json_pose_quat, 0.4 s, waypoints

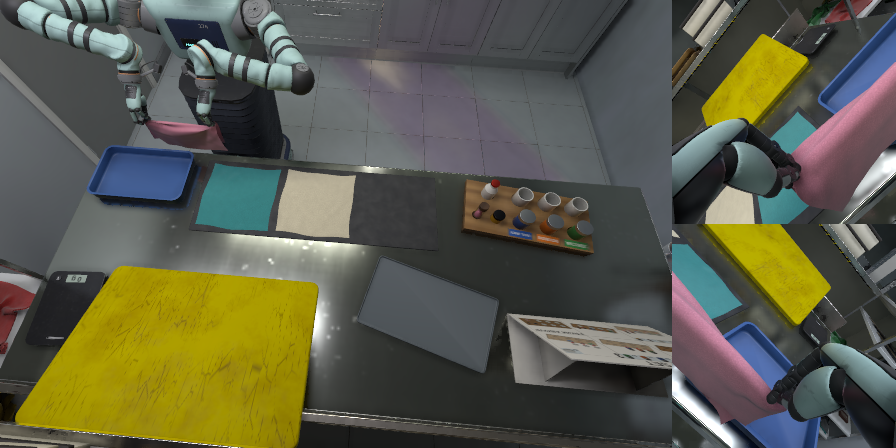R 440 -110 181, 0 0 -100, 100 0 0, 0, tips 10 44 99, 17 35 102, 3 50 104. L 440 102 182, 1 0 -100, -100 0 -1, 0, tips 15 -38 102, 19 -42 105, 4 -35 104. Base. Camera 1195 571 1055, -44 -3 -90, -9 100 1
{"right": {"position": [0.440, -0.110, 0.181], "rotation": [0.001, -0.707, -0.707, -0.001], "gripper": 0.000, "thumb": [0.010, 0.044, 0.099], "index": [0.017, 0.035, 0.102], "middle": [0.003, 0.050, 0.104]}, "left": {"position": [0.440, 0.102, 0.182], "rotation": [0.003, -0.706, 0.708, -0.002], "gripper": 0.000, "thumb": [0.015, -0.038, 0.102], "index": [0.019, -0.042, 0.105], "middle": [0.004, -0.035, 0.104]}, "base": [0.000, 0.000, 0.000]}

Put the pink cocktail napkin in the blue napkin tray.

{"right": {"position": [0.440, -0.109, 0.181], "rotation": [0.000, -0.707, -0.707, -0.001], "thumb": [0.016, 0.062, 0.089], "index": [0.015, 0.022, 0.094], "middle": [0.004, 0.042, 0.100]}, "left": {"position": [0.439, 0.103, 0.182], "rotation": [0.002, -0.707, 0.708, -0.003], "thumb": [0.017, -0.064, 0.087], "index": [0.014, -0.018, 0.092], "middle": [0.005, -0.027, 0.098]}, "base": [-0.004, -0.082, 0.000]}
